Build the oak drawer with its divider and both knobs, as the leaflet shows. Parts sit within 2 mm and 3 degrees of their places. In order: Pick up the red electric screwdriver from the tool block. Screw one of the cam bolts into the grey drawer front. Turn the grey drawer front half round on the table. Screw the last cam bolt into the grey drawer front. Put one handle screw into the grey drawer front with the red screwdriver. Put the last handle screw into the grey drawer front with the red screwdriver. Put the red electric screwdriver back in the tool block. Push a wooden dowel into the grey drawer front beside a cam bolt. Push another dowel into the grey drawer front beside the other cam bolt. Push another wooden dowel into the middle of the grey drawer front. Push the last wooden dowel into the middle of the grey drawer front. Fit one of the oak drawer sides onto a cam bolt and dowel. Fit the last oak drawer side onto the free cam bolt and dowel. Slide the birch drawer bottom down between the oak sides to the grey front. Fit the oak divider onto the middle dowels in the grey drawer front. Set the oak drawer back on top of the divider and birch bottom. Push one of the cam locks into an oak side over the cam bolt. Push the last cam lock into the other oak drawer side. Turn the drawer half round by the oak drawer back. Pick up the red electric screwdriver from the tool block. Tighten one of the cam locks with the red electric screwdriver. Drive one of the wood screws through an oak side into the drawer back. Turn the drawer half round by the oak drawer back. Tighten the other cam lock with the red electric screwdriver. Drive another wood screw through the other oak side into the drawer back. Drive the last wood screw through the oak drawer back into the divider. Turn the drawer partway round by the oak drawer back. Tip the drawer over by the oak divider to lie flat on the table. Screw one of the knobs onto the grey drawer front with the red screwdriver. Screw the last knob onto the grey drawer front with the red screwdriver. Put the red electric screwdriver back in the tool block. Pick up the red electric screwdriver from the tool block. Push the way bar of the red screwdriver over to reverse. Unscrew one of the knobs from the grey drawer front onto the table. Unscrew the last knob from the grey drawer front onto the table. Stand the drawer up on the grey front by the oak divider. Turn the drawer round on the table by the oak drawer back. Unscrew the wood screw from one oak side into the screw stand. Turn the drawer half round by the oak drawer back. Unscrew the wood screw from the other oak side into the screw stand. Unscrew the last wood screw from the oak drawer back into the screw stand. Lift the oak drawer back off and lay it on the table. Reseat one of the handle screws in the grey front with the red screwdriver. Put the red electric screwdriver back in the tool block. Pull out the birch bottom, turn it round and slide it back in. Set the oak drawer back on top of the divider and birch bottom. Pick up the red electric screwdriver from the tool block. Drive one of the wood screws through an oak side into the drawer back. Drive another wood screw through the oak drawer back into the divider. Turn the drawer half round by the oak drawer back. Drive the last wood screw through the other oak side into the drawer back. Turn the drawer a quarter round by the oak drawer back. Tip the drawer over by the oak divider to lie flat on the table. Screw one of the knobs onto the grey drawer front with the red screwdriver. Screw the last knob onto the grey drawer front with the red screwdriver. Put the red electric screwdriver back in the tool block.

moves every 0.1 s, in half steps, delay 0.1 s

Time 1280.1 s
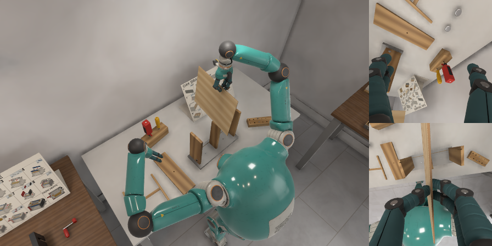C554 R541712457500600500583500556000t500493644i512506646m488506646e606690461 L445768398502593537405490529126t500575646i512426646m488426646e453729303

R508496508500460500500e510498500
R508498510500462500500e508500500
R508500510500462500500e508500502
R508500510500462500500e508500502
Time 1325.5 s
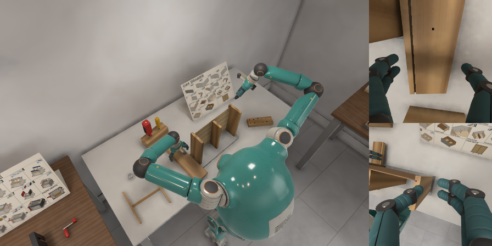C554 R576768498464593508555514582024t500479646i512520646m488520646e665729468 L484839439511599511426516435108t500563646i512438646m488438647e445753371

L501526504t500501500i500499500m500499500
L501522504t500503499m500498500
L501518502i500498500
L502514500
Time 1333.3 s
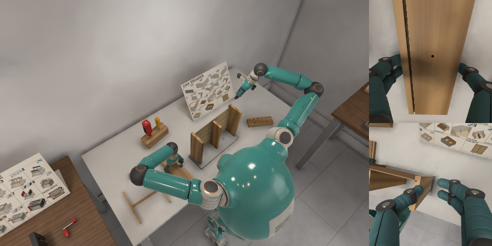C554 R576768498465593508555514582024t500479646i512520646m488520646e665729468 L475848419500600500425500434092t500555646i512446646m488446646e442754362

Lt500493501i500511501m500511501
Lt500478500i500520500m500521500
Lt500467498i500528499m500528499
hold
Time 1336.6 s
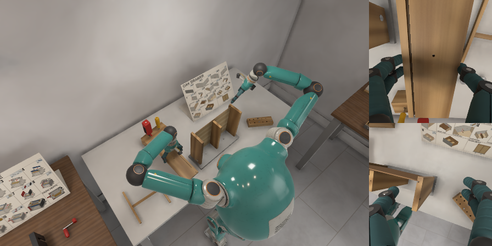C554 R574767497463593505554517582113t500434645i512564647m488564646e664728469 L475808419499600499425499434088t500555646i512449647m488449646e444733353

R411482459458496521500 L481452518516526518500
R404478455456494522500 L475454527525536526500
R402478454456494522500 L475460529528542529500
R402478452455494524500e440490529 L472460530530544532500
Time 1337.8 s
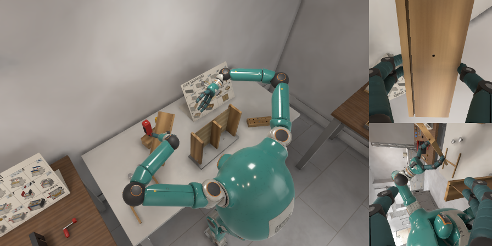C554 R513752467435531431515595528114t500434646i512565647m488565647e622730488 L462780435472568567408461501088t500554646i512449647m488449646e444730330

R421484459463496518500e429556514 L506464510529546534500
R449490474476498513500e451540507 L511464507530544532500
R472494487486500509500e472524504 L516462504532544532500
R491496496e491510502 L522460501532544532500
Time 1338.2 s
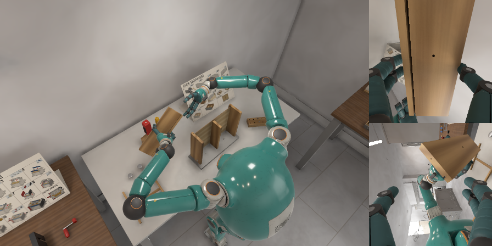C554 R496747458435503424502600503114t500434646i512565647m488565647e607740491 L463772438485545588424438519088t500554646i512449647m488449646e446733318

L525464500530542532500
L525468500526538529500
L523470497523534524500
L521478497518528519500
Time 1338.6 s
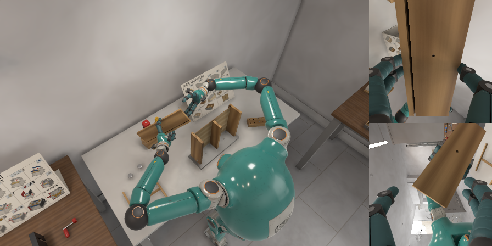C554 R494747458435500424500600500114t500434646i512565647m488565647e606741492 L469763439506523597447418523088t500554646i512449647m488449646e448735310

L515484497513520515500
L515486499509514512500
L515486499510514511500
L515488499510514511500
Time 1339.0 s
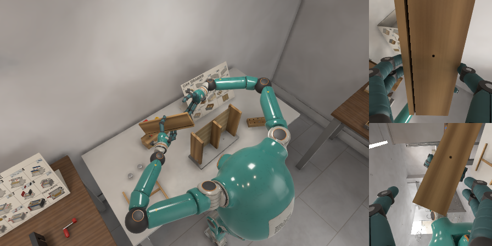C554 R494747458435500424500600500114t500434646i512565647m488565647e606741492 L472760438519515597460411522088t500554646i512449647m488449646e448738309

L513488499510514511500
L517482498513518513500
L524476495518524519500
L528472494522528522500
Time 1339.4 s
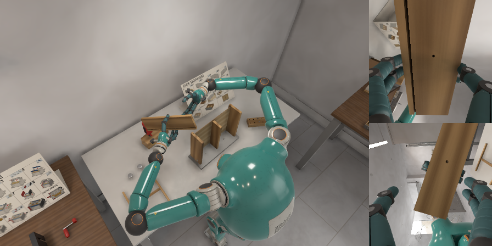C554 R494747458435500424500600500114t500434646i512565647m488565647e606741492 L476757437530510595471406519088t500554646i512449647m488449646e446747308

L534468494523532524500e487592522
L541464493527536527500
L536468494525532524500
L526476496517524516500
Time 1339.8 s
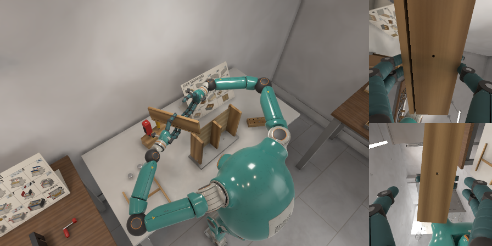C554 R494747458435500424500600500114t500434646i512565647m488565647e606741491 L484751436550502587491401507088t500554646i512449647m488449646e444766313

L515486497508514510500
R500500498 L507494497
hold
hold
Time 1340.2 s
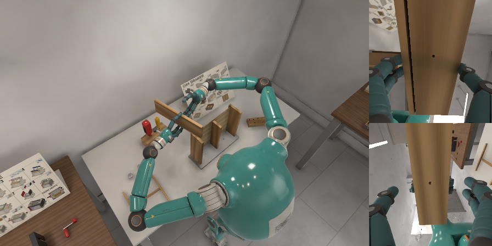C554 R494747458435500424500600500114t500434646i512565647m488565647e606741492 L488748435560500580500400500088t500554646i512449647m488449646e443772318

L500498500502500500500
hold
L500500500
R495500495500498500500t500504501i500497501m500498501
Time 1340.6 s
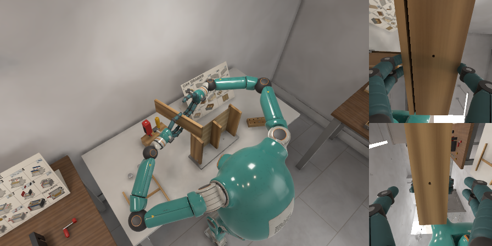C554 R494747458435500424500600500114t500434646i512565647m488565647e606741492 L488748435560500580500400499088t500554646i512449647m488449646e443772318

R487500487500496500500t500516502i500488502m500489502
R475500476498494500500t500504501i500497501m500498501
R464500463498494500500t500515501i500488501m500488501
R459500457498494501500t500493498i500504498m500503498
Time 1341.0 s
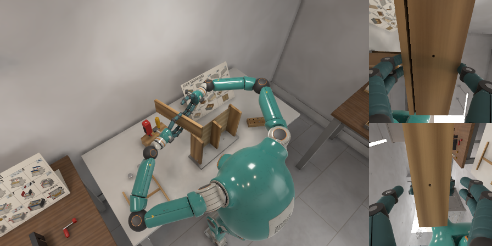C554 R492747455437499423500600499098t500444647i512558648m488559648e602742491 L488748435560499580500400499088t500554646i512449647m488449646e443772318

R464500459500496502500t500504500i500494500m500495500
R473500467500498500500t500490498i500507498m500506498
R483498476t500494499i500505499m500504499
R489500485
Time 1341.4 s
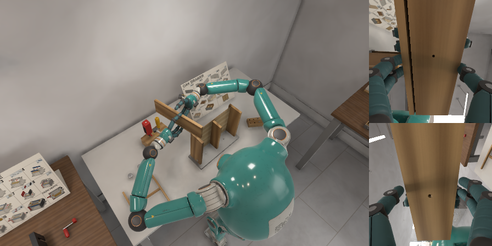C554 R484747446439499420500600498097t500443647i512556647m488557648e594743490 L488748435560499580500400499088t500554646i512449647m488449646e443772318

hold
hold
hold
hold
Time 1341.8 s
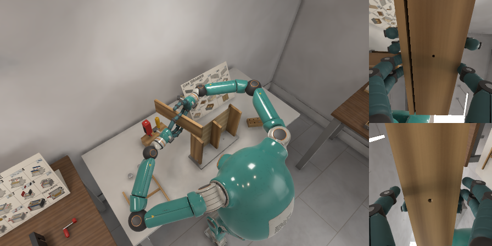C554 R483747444439499420500600498108t500437646i512562646m488561647e592744489 L488748435560499580500400499088t500554646i512449647m488449646e443772318

Rt500510500i500491500m500492500
Rt500513500i500487500m500488500
Ri500487500m500488500
Rt500504500i500500501m500501500
Rt500510501i500488501m500489501
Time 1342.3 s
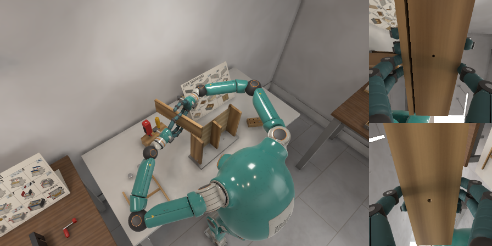C554 R483747444439499420500600498091t500445646i512554646m488554646e592744489 L488748435560499580500400499088t500554646i512449647m488449646e443772318

Rt500528499i500475500m500476500
Rt500541494i500463496m500464497
Ri500465496
Rt500544491i500463495m500464495
hold
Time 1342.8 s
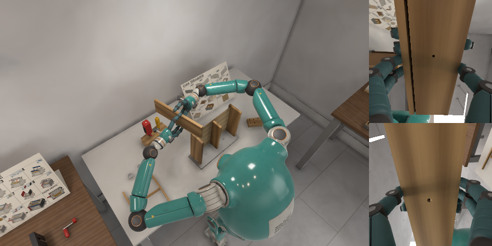C554 R483747445439499420500600498088t500447646i512552647m488552647e592744489 L488748435560499580500400499088t500554646i512449647m488449646e443773318

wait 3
Lt500482500i500515500m500515500
Lt500499500i500500501m500500501
Lt500501500i500499500m500499500
Lt500502500i500498500m500498500
Lt500503500i500497500m500497500
Lt500507500i500493500m500493500
Lt500509500i500490500m500490500
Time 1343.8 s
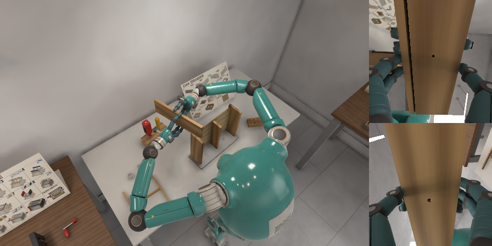C554 R483747444439499420500600499088t500447646i512552647m488552647e592744489 L488748435560499580500400499095t500558646i512446647m488446647e443772318

Lt500506500i500493500m500493500
Lt500502500
Lt500499500
hold
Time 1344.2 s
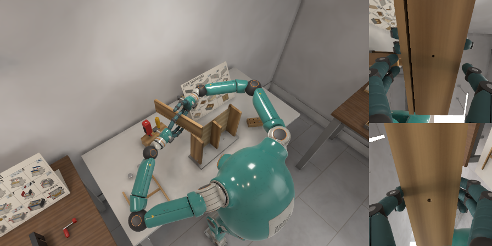C554 R483747444439499420500600499088t500447646i512552647m488552647e592744489 L488748435560499580500400499111t500565646i512437647m488437647e443772318

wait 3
L492500490
L483500477
L471500458
L461502448
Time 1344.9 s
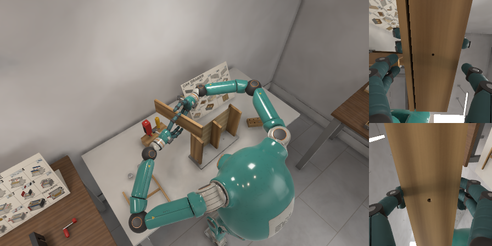C554 R483747445439499420500600498088t500447646i512552647m488552647e592744489 L486748433560499580500400499110t500564646i512437647m488437647e444773315

L466502453
L476500470
L489498485
hold
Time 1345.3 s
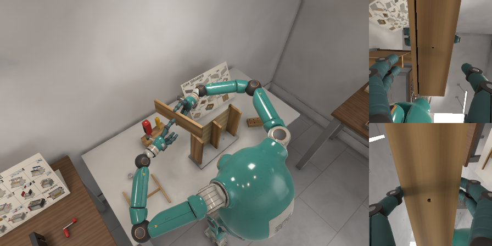C554 R483747444439499420500600499088t500447646i512552647m488552647e592744489 L479748423560499580501400499110t500564646i512437647m488437647e447776307

L500500500
hold
R502498500 L502500500498500500500t500501500i500499500m500499500
R508496502508496500500 L508502502493500504500
R519492505518488500500e500464492 L515506506487502511500
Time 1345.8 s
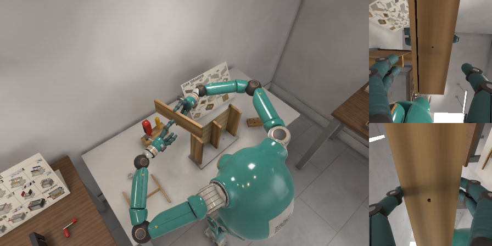C554 R483747445439499420500600499088t500447646i512552647m488552647e592744489 L478748423560500580500400499110t500565646i512437647m488437647e447776306

R535488510531480499500 L530510511476506523500
R546486513543472500500 L542512514466508531500
R550488514545470500500 L544514514463506535500e485404536
R549488511543472500500 L540514513466506533500e483446556
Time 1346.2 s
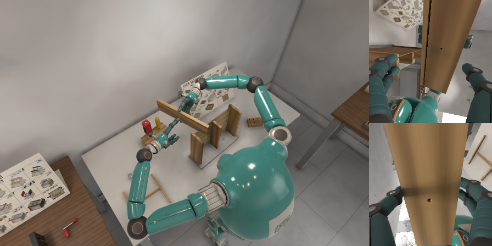C554 R490745446451517415498598520088t500447646i512552647m488552647e592734487 L485750425561522576516402515112t500565646i512436647m488436647e445760309

R547492511543472500500 L538514515466506531500e480466575
R547494511543472500500 L540510515466506531500e481466588
R547504511544472498500 L541514516466506533500e484472603
R553506510548470499500 L547514519463506536500e490466621
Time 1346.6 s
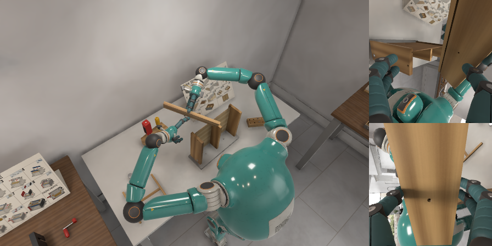C554 R500745448469545416491586549088t500447646i512552647m488552647e592724484 L493754428555554563539416538112t500565646i512436647m488436647e441750324

R557510509551466500500 L552514523460506540500
R561522510553464500500 L555516521458508539500
R561530510553464500500 L553516521458508537500
R559538510553466500500e526462484 L551514520461506536500
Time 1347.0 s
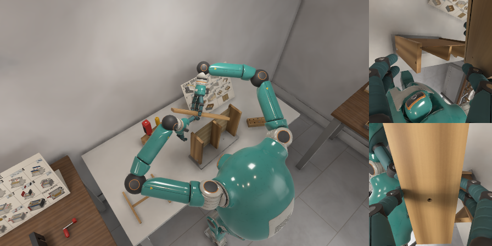C554 R513749451487573433476563574088t500447646i512552647m488552647e593716480 L503759431539583540561444556112t500565646i512436647m488436647e441742352

R559544503555464501500e533462483 L546512521465504535500t500502499
R560550500555464501500e534468485 L535510516474504525500
R557558501553466500500i500466495m500460495e535476490 L522506509482502514500
R556562499551466500500i500474497m500459494e531480491 Lt500504499
